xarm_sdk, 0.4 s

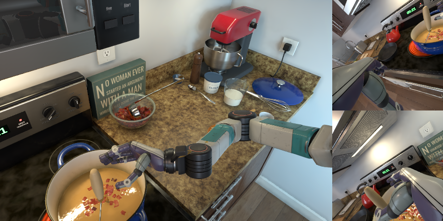R 635 -185 215, 80 56 -22, 59 -81 8, 75, tips 15 3 122, 21 93 122, 4 92 123, -12 93 120, -28 92 103. L 499 147 235, 0 0 -100, -100 0 0, 93, tips 15 10 122, 21 -103 119, 4 -105 123, -13 -106 119, -28 -102 98. Camera 529 175 713, -4 -77 -63, -100 0 6
right.set_servo_cartesian([635.1, -184.9, 215.2, 160.5, -76.4, 55.1])
right.set_gripper_position(683)
right.move_thumb(14.8, 2.6, 122.0)
right.move_index(21.1, 92.5, 122.1)
right.move_middle(4.0, 92.4, 122.8)
right.move_ring(-12.2, 92.9, 119.6)
right.move_little(-27.8, 92.4, 103.0)
left.set_servo_cartesian([498.8, 147.2, 235.0, 179.9, 0.0, -89.9])
left.set_gripper_position(850)
left.move_thumb(15.0, 9.7, 122.0)
left.move_index(21.3, -103.4, 119.1)
left.move_middle(4.0, -104.9, 122.9)
left.move_ring(-12.6, -105.6, 119.4)
left.move_little(-28.4, -101.5, 98.4)

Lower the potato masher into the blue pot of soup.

right.set_servo_cartesian([573.7, -185.7, 257.6, 160.6, -76.4, 55.0])
right.set_gripper_position(689)
right.move_thumb(14.9, 2.3, 122.0)
right.move_index(20.9, 91.7, 122.0)
right.move_middle(3.9, 93.1, 123.2)
right.move_ring(-12.1, 92.4, 119.6)
right.move_little(-27.7, 92.2, 103.9)
left.set_servo_cartesian([498.7, 147.2, 235.0, 179.9, 0.0, -89.9])
